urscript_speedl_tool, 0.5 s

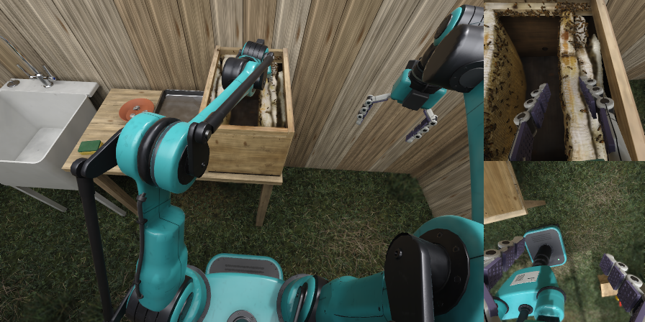R 383 437 383, 0 100 0, 87 0 -49, 116. L 75 529 725, 15 76 63, 98 -21 1, 51. Camera 862, 0 84 54, 100 0 0

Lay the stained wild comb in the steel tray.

speedl(in_tool([0.000, 0.000, 0.000, 0.00, 0.00, 0.00]), a=5) # right
rq_move(0) # right
speedl(in_tool([-0.016, -0.004, 0.024, 0.00, 0.00, 0.00]), a=5) # left
rq_move(143) # left
